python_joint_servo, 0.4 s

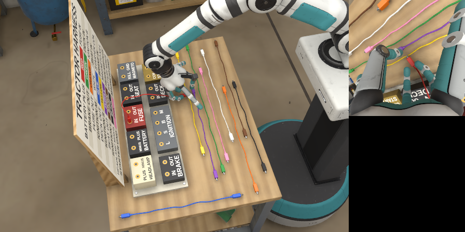R joints 8 54 78 -5 72 -10, 588 -99 41, -41 -3 -91, 91 7 -41, 40, tips 0 -28 147, 113 -37 129, 17 23 147, -16 23 146, -113 -37 129. Torso joints 745. Base. Camera 731 747 1171, -6 -55 -84, -98 18 -5
arm.servo_j([0.146, 0.936, 1.358, -0.093, 1.261, -0.177])
arm.gripper.move(0.040)
arm.move_thumb(0.000, -0.028, 0.147)
arm.move_index(0.113, -0.037, 0.129)
arm.move_middle(0.017, 0.023, 0.147)
arm.move_ring(-0.016, 0.023, 0.146)
arm.move_little(-0.113, -0.037, 0.129)
torso.move(0.745)
base.move(0.000, 0.000, 0.000)

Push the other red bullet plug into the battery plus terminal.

arm.servo_j([0.146, 0.970, 1.350, -0.093, 1.235, -0.175])
arm.move_index(0.112, -0.036, 0.130)
